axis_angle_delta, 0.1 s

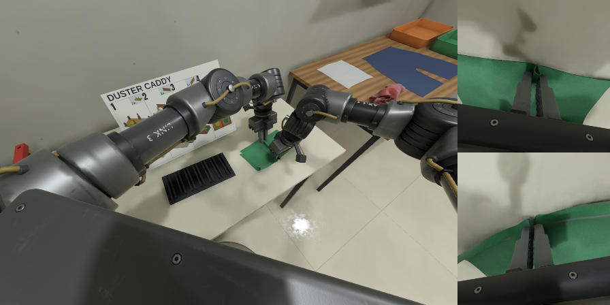R 551 -73 15, 10 11 -99, -71 70 0, 5. L 619 -6 16, -18 -19 -97, 72 -69 0, 9. Head 15 55. Camera 119 19 593, 56 15 -82, 26 -97 0

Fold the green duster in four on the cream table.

right position: 0.1 -0.1 0.4; rotation: 0.14 0.90 -0.42 0.1; gripper: 0.7
left position: 0.0 0.0 0.5; rotation: 0.34 0.92 -0.19 0.1; gripper: 0.4
